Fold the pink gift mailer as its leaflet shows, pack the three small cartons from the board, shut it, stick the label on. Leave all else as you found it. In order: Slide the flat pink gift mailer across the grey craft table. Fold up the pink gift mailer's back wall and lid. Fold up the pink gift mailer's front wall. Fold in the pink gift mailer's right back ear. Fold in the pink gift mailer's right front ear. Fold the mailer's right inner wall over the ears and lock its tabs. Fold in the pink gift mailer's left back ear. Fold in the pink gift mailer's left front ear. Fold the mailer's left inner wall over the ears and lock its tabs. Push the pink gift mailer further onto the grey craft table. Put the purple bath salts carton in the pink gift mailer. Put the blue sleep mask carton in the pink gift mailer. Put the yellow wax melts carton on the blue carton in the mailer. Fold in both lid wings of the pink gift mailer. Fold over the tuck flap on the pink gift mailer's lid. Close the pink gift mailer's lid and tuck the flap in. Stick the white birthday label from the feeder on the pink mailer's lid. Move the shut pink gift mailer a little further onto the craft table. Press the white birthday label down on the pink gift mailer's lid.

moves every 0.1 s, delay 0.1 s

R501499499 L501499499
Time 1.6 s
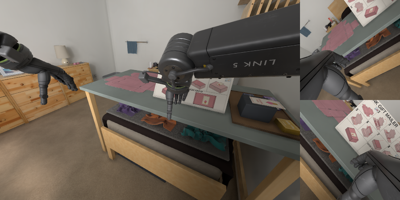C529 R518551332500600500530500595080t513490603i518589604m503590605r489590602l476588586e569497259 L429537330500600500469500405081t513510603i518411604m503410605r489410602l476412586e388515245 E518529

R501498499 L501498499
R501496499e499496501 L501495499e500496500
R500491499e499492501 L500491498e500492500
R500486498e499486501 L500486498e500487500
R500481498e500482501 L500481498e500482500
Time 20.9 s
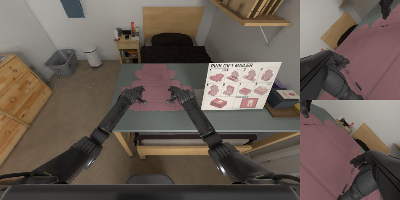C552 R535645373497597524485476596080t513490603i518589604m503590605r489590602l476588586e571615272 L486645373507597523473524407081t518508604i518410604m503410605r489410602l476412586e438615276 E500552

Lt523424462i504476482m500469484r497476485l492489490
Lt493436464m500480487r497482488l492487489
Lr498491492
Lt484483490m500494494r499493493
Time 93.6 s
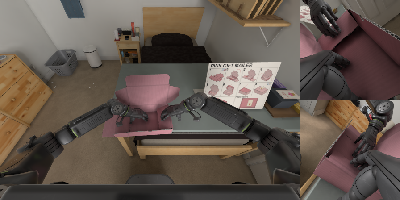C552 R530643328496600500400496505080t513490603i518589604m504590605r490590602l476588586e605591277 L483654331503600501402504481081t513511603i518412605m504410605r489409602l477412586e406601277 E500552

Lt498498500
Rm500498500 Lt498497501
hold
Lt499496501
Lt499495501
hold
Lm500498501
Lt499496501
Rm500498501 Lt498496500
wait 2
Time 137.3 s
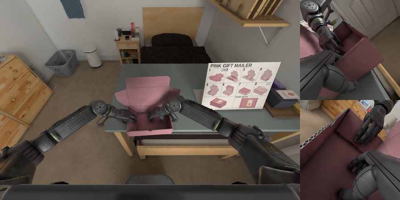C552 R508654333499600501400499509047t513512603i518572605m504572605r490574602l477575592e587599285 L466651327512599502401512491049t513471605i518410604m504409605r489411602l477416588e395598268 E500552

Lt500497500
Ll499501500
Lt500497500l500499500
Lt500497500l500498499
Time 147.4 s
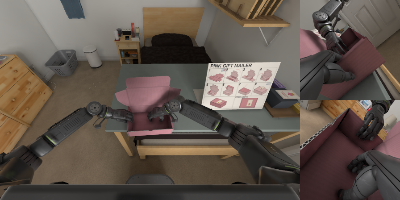C552 R509654333499600501400499509047t513511603i518571605m503571605r490574602l477575592e587599286 L465649327526597504404526492010t513454603i518431605m504430605r489430603l477414587e395599265 E500552

L502505500497499508500
L502505500497499508500l500505502
L503505500497499509500
L503505500498499508500l500504502
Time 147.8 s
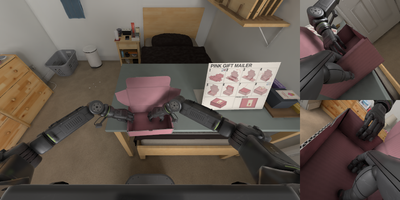C552 R509654333499600501400499509047t513511603i518571605m503571605r490574602l477575592e587599286 L466649327516599503402517491010t513453602i517431605m504429605r489429602l477416588e395598267 E500552

L502506500r501503500l500504502
Lm500503500
hold
hold
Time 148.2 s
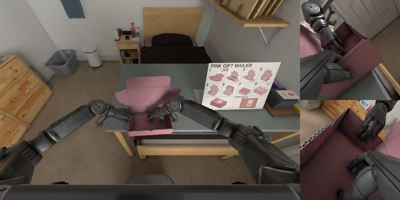C552 R509654333499600501400499509047t513511603i518571605m503571605r490574602l477575592e588599286 L466649327511599503401512491010t513453602i517430605m504429605r490429602l477418589e395597268 E500552

Ll499502501
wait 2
L502506500498499498500
L501507500498499495500
L501507500499500493500l500502501
L501507500499500492500r500503500l500502501
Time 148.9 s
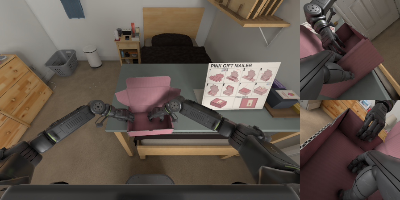C552 R509654333499600501400499509047t513511603i518571605m503571605r490574602l477575592e588599285 L466649327515599502402515491010t513453602i517431605m504429605r490429602l477417588e395597267 E500552

L501507500500499492500l500502501
L500507500500498491500
L500507500500498491500t503472481l499502501e500505494
L500507500499499491500
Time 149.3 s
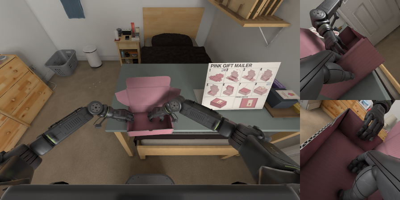C552 R509654333499600501400499509047t513511603i518571605m503571605r490574602l477575592e587599286 L465649327525597504404525491010t513453602i517431605m504430606r490430602l477413586e395599265 E500552

L500507500499499493500
Ll500504502
L501506500498499500500r500502500
L501506500498499503500
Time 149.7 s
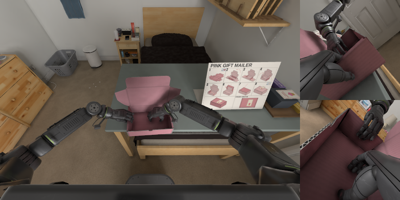C552 R509654333499600501400499509047t513512603i518572605m503571605r490574602l477575592e587599286 L465649327529596504405529492010t513454603i517431605m504430606r490430602l477413586e394599264 E500552

L501505500498499506500
L502505500498498507500
L502505500498499508500t504470479i500511500l499505503
L502505500497499508500
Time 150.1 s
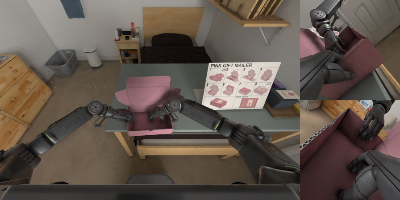C552 R509654333499600501400499509047t513511603i518571605m503571605r490574602l477575592e587599286 L466649327522598504403522491010t513453602i517431605m504430606r490430602l477414587e394598266 E500552

L503505500497499508500
L503505500497499508500i500512499
L503505500498499507500
hold
